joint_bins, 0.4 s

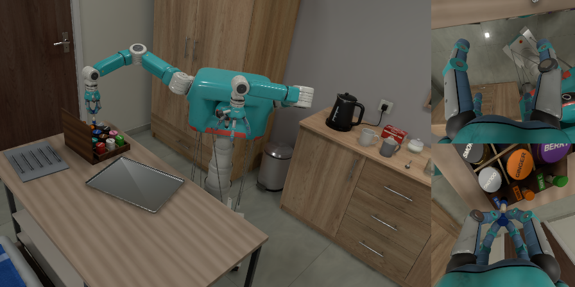R joints 92 142 -114 93 -76 76 -109, 106 -728 129, 0 0 -100, -29 -96 0, 14, tips 0 -14 122, 14 0 123, 0 13 122, -14 0 123. L joints 112 35 -73 87 -66 97 -12, 418 31 308, 0 0 -100, 0 -100 0, 126, tips 0 73 123, 73 0 123, 0 -73 123, -73 0 123. Torso joints 423. Base. Camera 1819 7 1071, -86 -3 -51, -10 99 12

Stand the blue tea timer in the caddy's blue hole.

122 126 128 128 132 123 127 0 128 128 128 128 128 128 128 128 128 128 128 128 128 128 128 128 128 128 128 255 128 128 128 128 128 128 128 128 128 128 128 128 128 128 128 128
